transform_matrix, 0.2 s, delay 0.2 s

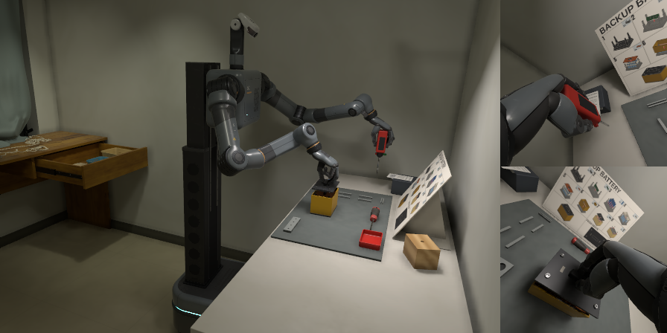R 493 -76 139, -1 1 -100, 100 -7 -1, 8, tips 16 32 123, 24 57 124, 6 56 125, -13 42 57. L 693 284 243, 1 2 -100, -99 -16 -2, 36, tips 13 -21 123, 26 -72 125, 6 -74 125, -14 -67 121. Base. Camera 654 -1564 613, -31 91 -28, 94 33 3
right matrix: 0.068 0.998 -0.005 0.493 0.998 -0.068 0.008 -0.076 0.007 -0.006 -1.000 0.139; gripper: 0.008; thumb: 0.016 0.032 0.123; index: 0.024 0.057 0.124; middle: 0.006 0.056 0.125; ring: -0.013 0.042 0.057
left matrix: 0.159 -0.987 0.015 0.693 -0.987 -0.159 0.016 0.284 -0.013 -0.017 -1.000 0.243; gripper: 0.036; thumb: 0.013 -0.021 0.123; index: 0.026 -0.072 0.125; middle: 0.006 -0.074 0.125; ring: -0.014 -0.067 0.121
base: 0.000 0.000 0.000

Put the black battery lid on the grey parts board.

right matrix: 0.068 0.998 -0.005 0.504 0.998 -0.068 0.007 -0.077 0.006 -0.005 -1.000 0.141; gripper: 0.000; thumb: 0.020 0.059 0.112; index: 0.023 0.043 0.119; middle: 0.006 0.043 0.118; ring: -0.013 0.041 0.058
left matrix: 0.159 -0.987 0.015 0.693 -0.987 -0.159 0.017 0.284 -0.014 -0.018 -1.000 0.245; gripper: 0.021; thumb: 0.018 -0.053 0.113; index: 0.024 -0.052 0.120; middle: 0.006 -0.062 0.121; ring: -0.015 -0.067 0.121
